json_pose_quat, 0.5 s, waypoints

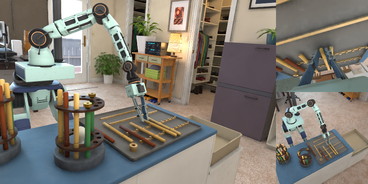R 537 341 736, 47 1 -88, -1 100 0, 24. Base. Camera 1232 -363 1131, -71 66 -25, 67 74 7
{"arm": {"position": [0.537, 0.341, 0.736], "rotation": [0.240, -0.006, 0.971, 0.004], "gripper": 0.024}, "base": [0.000, 0.000, 0.000]}

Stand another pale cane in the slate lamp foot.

{"arm": {"position": [0.537, 0.341, 0.733], "rotation": [0.241, -0.006, 0.971, 0.005], "gripper": 0.000}}
